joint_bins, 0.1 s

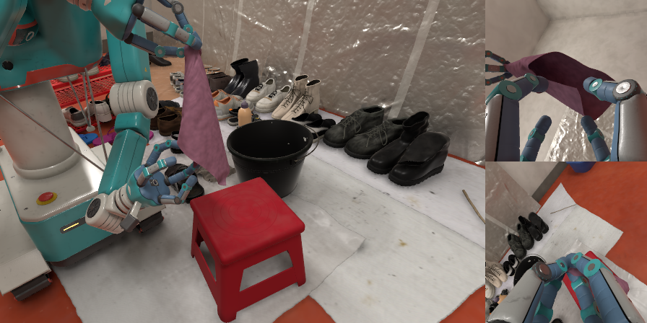R joints 81 -6 -25 93 25 -80 172, 556 186 641, 42 73 -54, -8 -56 -82, 0, tips 0 -3 124, 8 0 125, 0 9 126, -9 0 127. L joints 47 -4 -34 48 63 105 -28, 535 155 434, 55 58 60, 80 -16 -58, 55, tips 0 34 123, 35 0 123, 0 -34 123, -35 0 123. Torso joints 22. Camera 942 -55 740, -63 54 -56, 66 75 -2

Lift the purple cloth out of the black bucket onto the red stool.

128 128 128 128 128 128 128 0 128 128 128 128 128 128 128 128 128 128 128 128 129 128 128 128 128 128 128 112 128 128 128 128 128 128 128 128 128 128 128 128 128
